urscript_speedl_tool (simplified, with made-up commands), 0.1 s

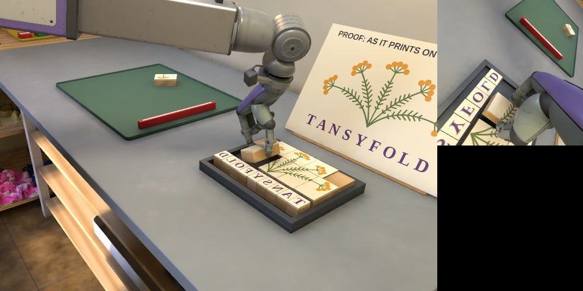R 89 387 746, 20 95 -25, -56 32 76, 16, tips 15 21 122, 15 70 123, 7 33 70, -8 29 64, -17 31 57. Base. Camera 443, 1 46 89, 100 -2 0

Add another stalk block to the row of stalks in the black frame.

speedl(in_tool([-0.014, -0.001, 0.018, 0.00, 0.00, 0.00]), a=5)
rq_move(254)
set_thumb([0.000, 0.000, 0.000])
set_index([0.000, 0.000, 0.000])
set_middle([0.000, 0.000, 0.000])
set_ring([0.000, 0.000, 0.000])
set_little([0.000, 0.000, 0.000])
set_base([0.000, 0.000, 0.00])
